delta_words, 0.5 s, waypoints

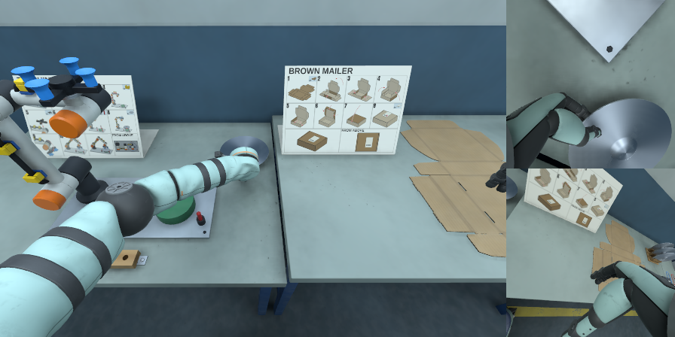R 347 228 165, -19 94 -28, 53 34 77, 81, tips 13 -10 103, 18 89 104, 3 90 105. L -35 529 533, 1 27 96, 0 -96 27, 0, tips 13 -37 103, 18 -45 105, 5 -46 105. Base. Head 0 36. Camera 555, 0 72 69, 100 0 0

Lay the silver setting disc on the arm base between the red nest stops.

R right 0 tipaway 0t500500500i500500500 L up 30 tipaway 11t506463474i497527483m499514492 B500500500
